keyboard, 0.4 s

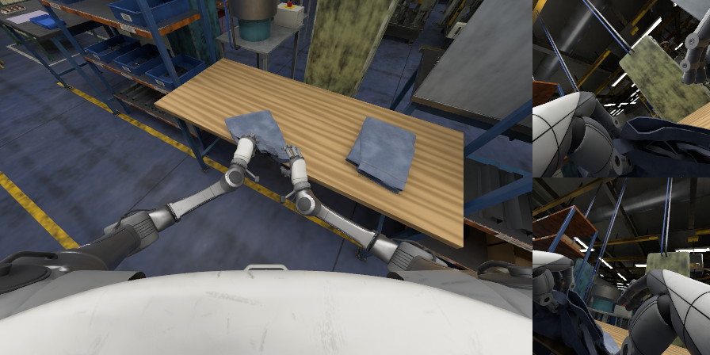R 75 606 482, -39 47 79, 14 -82 56, 74, tips 11 6 134, 25 96 136, 7 96 136, -11 97 132. L -48 593 565, 23 57 79, -15 82 -55, 9, tips 15 -31 135, 25 -55 136, 7 -56 137, -11 -52 132. Base. Head 0 57. Camera 693, 0 84 54, 100 0 0

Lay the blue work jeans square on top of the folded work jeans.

R> a16 f12 w10 i2 e2 j2 L> x9
